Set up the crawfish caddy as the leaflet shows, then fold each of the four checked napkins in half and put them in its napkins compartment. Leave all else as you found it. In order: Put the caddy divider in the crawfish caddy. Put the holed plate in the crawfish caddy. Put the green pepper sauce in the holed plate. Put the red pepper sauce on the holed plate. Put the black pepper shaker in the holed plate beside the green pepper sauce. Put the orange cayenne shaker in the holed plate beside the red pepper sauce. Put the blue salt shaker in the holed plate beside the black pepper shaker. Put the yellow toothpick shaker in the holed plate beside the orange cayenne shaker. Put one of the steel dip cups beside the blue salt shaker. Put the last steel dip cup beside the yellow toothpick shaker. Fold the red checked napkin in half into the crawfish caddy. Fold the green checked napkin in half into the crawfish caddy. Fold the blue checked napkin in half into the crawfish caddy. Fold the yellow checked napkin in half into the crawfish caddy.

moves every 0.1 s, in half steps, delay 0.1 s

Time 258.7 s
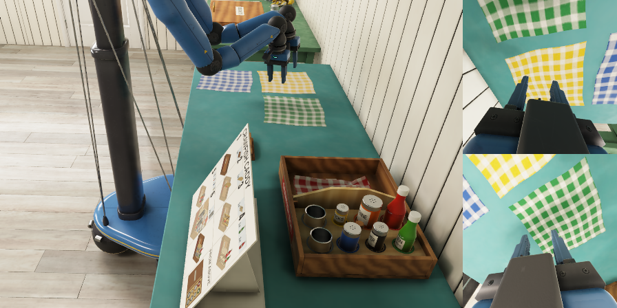C535 R554676633510599506592493463046e484638586 L571676676515599502408513537046e485639670

R531520439497484505500 L505520446498484508500
R531520437495484505500 L505520446496482507500
R531520437495482503500 L503520446496482507500
R531522439495482503500 L503522445496484507500
R531524441495482505500 L503522446496484507500
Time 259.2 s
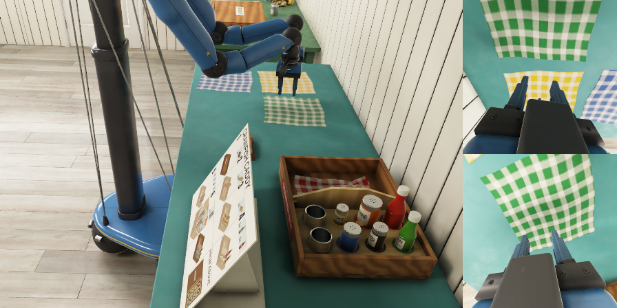C535 R563682616504600504598496479046e489637580 L572682661506600502402506520046e489637664

R530530445497484505500 L503530447496484507500
R526542452497486504500 L503542456497486505500
R517556469498492502500 L502556472499490504500
R507562485498496500500 L501564486500496502500
R503554496 L499552494
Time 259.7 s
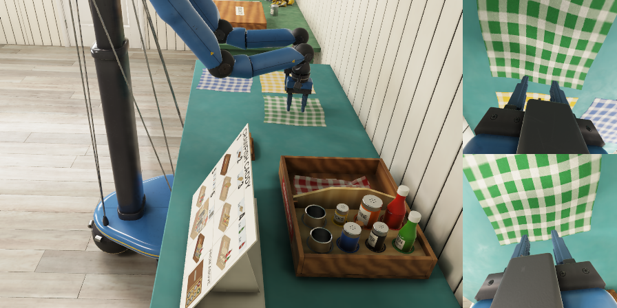C535 R570694602499600501600501493046e495635576 L573693648500600501400500507046e494633659

R500538500 L498536500498500500500
R498518500 L500520502
L500506500
hold
hold
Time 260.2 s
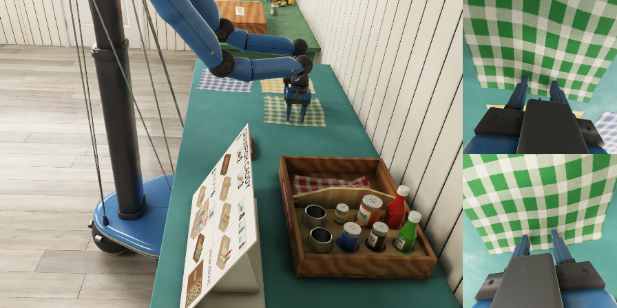C535 R570703601500600500600500494046e495635576 L573702648500600500400500506046e495632659

hold
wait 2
R500500502
hold
hold
R500498500
